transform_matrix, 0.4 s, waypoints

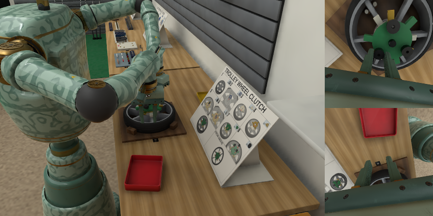R 400 -121 161, 0 1 -100, -99 -13 0, 33. L 410 132 107, 1 0 -100, -83 55 -1, 24. Base. Camera 500 -909 679, -5 86 -51, 100 6 -1
right matrix: 0.133 -0.991 0.001 0.400 -0.991 -0.133 0.005 -0.121 -0.005 -0.002 -1.000 0.161; gripper: 0.033
left matrix: -0.553 -0.833 0.010 0.410 -0.833 0.553 0.003 0.132 -0.008 -0.006 -1.000 0.107; gripper: 0.024
base: 0.000 0.000 0.000

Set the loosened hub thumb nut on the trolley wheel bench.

right matrix: 0.133 -0.991 0.002 0.400 -0.991 -0.133 0.005 -0.121 -0.005 -0.002 -1.000 0.161
left matrix: -0.463 -0.886 0.001 0.409 -0.886 0.463 0.000 0.132 -0.001 -0.001 -1.000 0.118; gripper: 0.000
